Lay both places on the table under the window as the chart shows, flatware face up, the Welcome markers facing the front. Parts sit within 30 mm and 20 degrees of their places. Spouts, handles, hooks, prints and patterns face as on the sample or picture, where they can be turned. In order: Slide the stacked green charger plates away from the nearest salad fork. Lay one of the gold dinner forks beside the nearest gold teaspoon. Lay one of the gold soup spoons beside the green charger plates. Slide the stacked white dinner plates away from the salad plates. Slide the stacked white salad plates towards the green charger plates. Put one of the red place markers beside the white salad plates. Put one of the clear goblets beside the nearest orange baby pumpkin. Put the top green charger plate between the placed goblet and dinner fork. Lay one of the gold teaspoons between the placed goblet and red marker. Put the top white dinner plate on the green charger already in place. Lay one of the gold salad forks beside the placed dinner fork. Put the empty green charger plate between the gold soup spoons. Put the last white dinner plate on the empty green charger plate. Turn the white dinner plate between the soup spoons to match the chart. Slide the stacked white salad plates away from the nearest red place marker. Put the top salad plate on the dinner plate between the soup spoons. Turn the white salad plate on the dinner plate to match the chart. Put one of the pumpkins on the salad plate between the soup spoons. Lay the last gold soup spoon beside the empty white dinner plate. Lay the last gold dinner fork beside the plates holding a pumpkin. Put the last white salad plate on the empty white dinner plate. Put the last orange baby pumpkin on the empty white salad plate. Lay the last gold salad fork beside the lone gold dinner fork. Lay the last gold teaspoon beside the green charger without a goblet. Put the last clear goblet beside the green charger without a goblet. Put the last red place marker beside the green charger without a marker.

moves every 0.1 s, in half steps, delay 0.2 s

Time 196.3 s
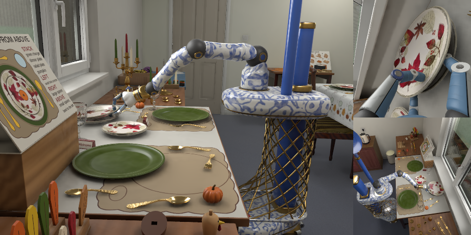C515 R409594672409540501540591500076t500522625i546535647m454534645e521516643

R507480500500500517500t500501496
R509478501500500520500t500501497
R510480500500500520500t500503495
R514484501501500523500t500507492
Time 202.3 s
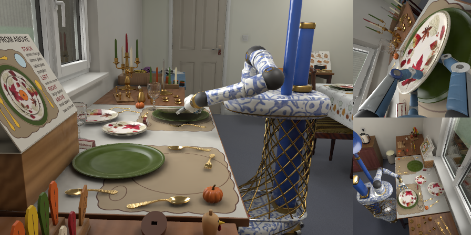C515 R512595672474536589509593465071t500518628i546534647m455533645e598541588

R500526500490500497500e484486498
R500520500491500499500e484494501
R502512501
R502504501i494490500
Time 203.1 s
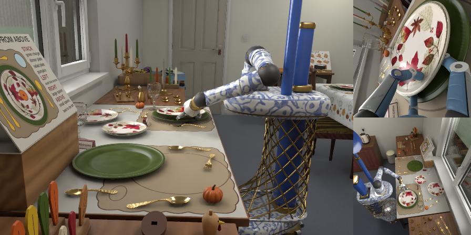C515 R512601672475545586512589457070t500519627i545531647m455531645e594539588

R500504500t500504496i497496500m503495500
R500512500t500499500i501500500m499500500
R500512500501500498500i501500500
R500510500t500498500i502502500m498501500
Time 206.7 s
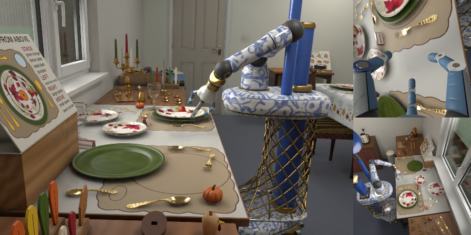C515 R523584603463584540558555440077t500447647i537521647m462521647e615491595

R513504386481472479500t500511500i489494500m511494500e465476507
R513506386482470477500t500512500i489494500m511494500e458482504
R511508389485470477500t500513500i495497500m505497500e450490501
R510510387485472477500t500513500i496497500m505497500e445500497
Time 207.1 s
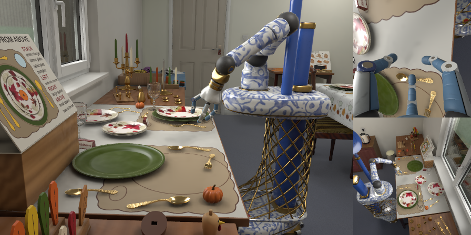C515 R526584578469593521577537448049t500460647i525514647m475514647e608486597

R510514387485472477500t500510500i499499500m501499500e440512494
R512516388486472475500t500506497i489494496m511494496e435522490
R511518389487472473500t500503500i499500500m501499500e431538487
R510520394490474473500t500504499i496498499m504498499e429552486
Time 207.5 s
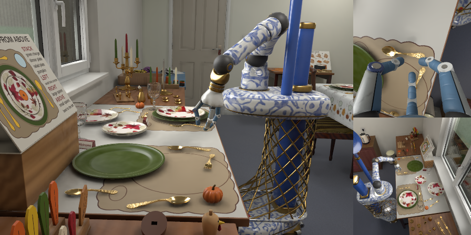C515 R529586554482598508591520462032t500474646i520511646m481511646e597489595

R509520403492476477500t500510497i492495496m508495496e429562486
R507518421494480481500t500501501i503501501m497502501e437562492
R505516445493486485500i505503502e449554493
R501510471496492492500t500496502
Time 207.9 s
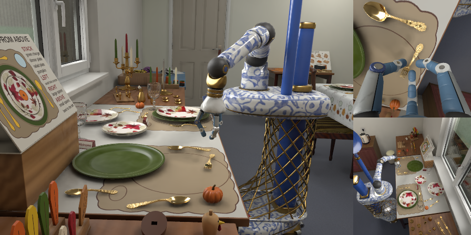C515 R532589534497600501598503478018t500480645i514508644m487508644e583501592

R500504490498498496500
hold
hold
hold
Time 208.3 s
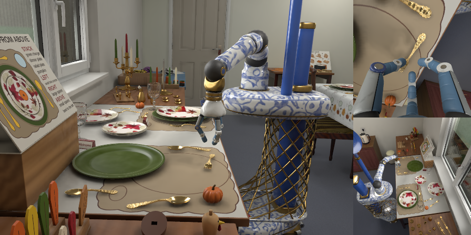C515 R532591530501600500598499482031t500477647i520511647m480512647e579505592

hold
R500516503
R503536502499504502500
R503556502499506502500
R503562502499506502500
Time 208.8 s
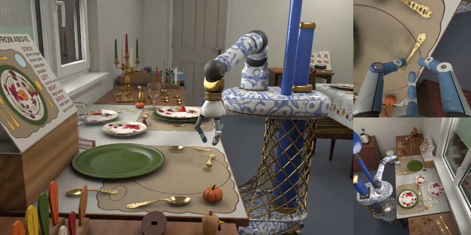C515 R532593531501600500598499481031t500476647i520512647m480512647e579506592

R503560502
R502550501
R500538500
R500528500
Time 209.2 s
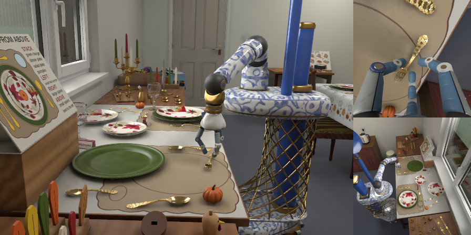C515 R533606531500600499598500478031t500476647i520512647m480512647e579513591

hold
R500506503
hold
hold
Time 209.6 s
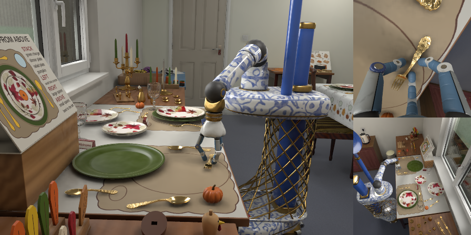C515 R533609530500600499598500478031t500477647i520511646m480512647e578515590

R499498502t500505500i496498500m504498500
R499492502
R497492500t500505500m505497500
Rt500505500i496498500m504497500
R497498500t500505500i496498500m504497500
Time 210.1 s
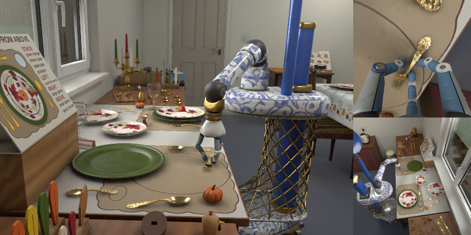C515 R532609531500600499598500478023t500481647i517510646m483510647e578514591

Rt500505500i496498500m505497500
Rt500505500i496497500m505498500
Rt500500499i496497500m505498500
Rt500499500i496497500m505497500
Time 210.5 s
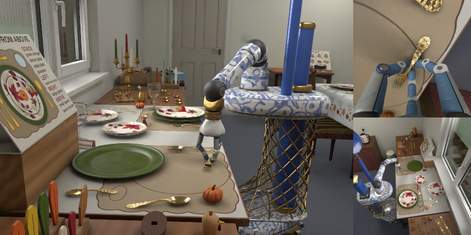C515 R532608531500600499598500478013t500486647i513508647m487507647e578514591

Ri495496499m505496499
Rt500501500i495496500m505496500
Ri495497499m505497499
Ri497498499m502498499
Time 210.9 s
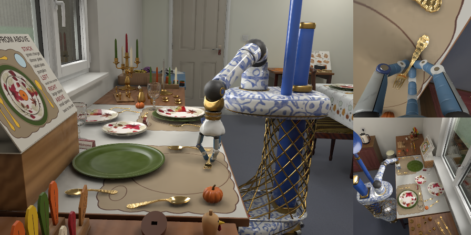C515 R532608531500600499598500478007t500484647i508505647m493505647e578514591

Rt500506497i495497496m505496496
Rt500509496i491494494m509494494
R500498500t500510496i490494494m511494493
R500486500i491494494
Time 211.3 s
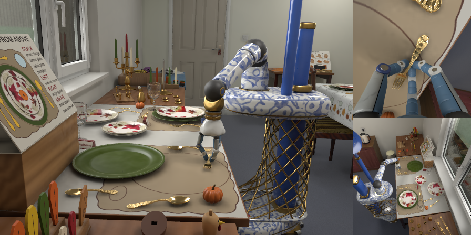C515 R532608531500600499598500478004t500485647i507505647m494504647e578514591

R500470500t500509496
R502446501e512468501
R502428501e513460502
R499428502e508460506
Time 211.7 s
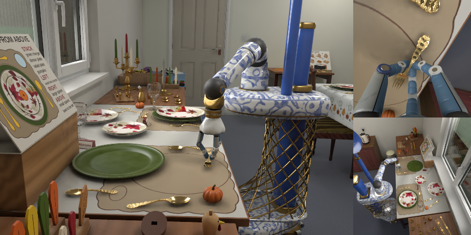C515 R532603531500600499598500478003t500486647i506505646m495504647e579510591

R499444502e504470505
R499468502
R500488500
hold
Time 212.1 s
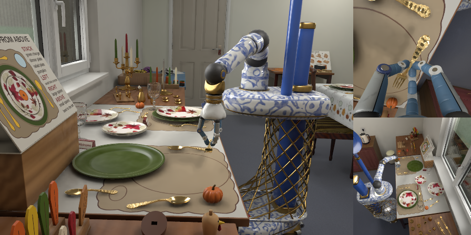C515 R532591531500600499598500478003t500486647i506505646m495504647e581503592

R500500500
R500500503500502500500
R499496519500508500500
R494492540500514500500
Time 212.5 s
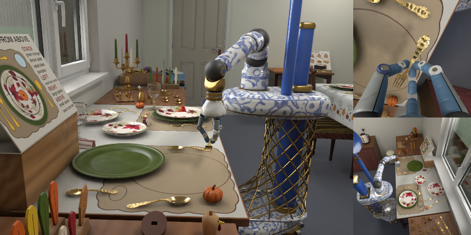C515 R532591531500600499597500477003t500486647i506505646m495504647e581503592

R490488565500524500500
R489488583501532498500e522440518
R489488593501536498500e523442519
R487488597500536500500e519446521
